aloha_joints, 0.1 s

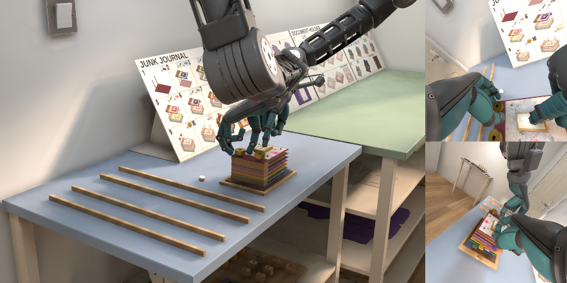R joints 16 59 -78 111 88 -34 -81, 182 -133 78, -5 15 -99, -26 95 16, 0, tips 33 78 95, 29 110 122, 5 40 64, -10 38 59. L joints -30 4 -58 103 -59 -90 101, 158 0 90, 0 -1 -100, -75 -66 1, 29, tips 15 -25 124, 24 -69 126, 7 -69 126, -10 -40 66. Torso joints 648. Base. Camera -704 787 496, 74 -60 -32, -63 -78 0
[-0.520, 0.065, -1.009, 1.803, -1.036, -1.568, 1.763, 0.31, 0.015, -0.025, 0.124, 0.024, -0.069, 0.126, 0.007, -0.069, 0.126, -0.010, -0.040, 0.066, 0.282, 1.034, -1.360, 1.939, 1.540, -0.588, -1.421, 0.00, 0.033, 0.078, 0.095, 0.029, 0.110, 0.122, 0.005, 0.040, 0.064, -0.010, 0.038, 0.059, 0.648, 0.000, 0.000, 0.000]

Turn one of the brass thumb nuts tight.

[-0.476, -0.074, -0.967, 1.693, -0.993, -1.804, 2.071, 0.30, 0.015, -0.025, 0.124, 0.024, -0.070, 0.126, 0.006, -0.069, 0.126, -0.010, -0.040, 0.066, 0.284, 1.029, -1.369, 1.939, 1.496, -0.584, -1.385, 0.00, 0.033, 0.078, 0.095, 0.029, 0.105, 0.124, 0.005, 0.040, 0.064, -0.010, 0.037, 0.059, 0.648, 0.000, 0.000, 0.000]
